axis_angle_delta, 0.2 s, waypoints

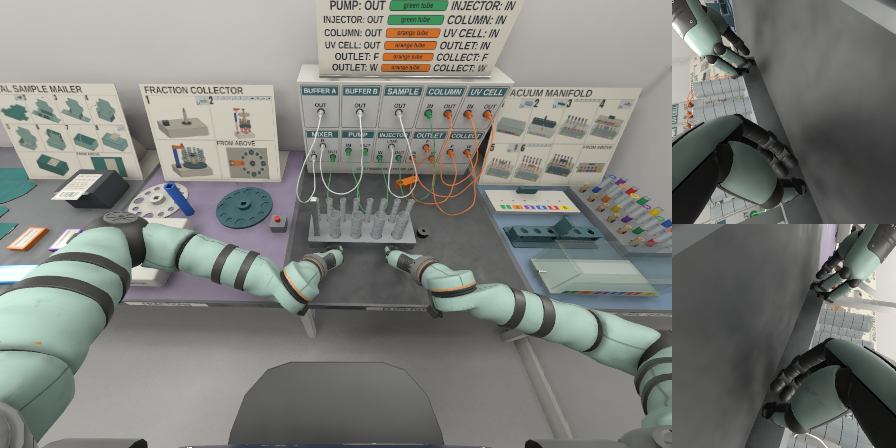R 432 -171 871, 68 -29 -67, 39 92 0, 12, tips 12 27 104, 18 52 105, 3 51 105. L 436 29 870, 69 27 -67, -35 94 1, 12, tips 12 -27 105, 18 -51 105, 3 -52 105. Base. Head 0 46. Camera 123 -1 1391, 62 0 -78, 0 -100 0

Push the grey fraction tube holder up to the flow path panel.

right position: 1.0 0.1 0.0; rotation: -0.57 -0.58 -0.58 0.6; gripper: 1.2; thumb: 0.0 -0.1 0.0; index: 0.0 0.0 0.0; middle: 0.0 0.0 0.0
left position: 1.0 0.1 0.0; rotation: -0.99 0.10 0.05 0.2; gripper: 1.2; thumb: 0.0 0.1 0.0; index: 0.0 0.0 0.0; middle: 0.0 0.0 0.0
base: 0.0 0.0 0.0
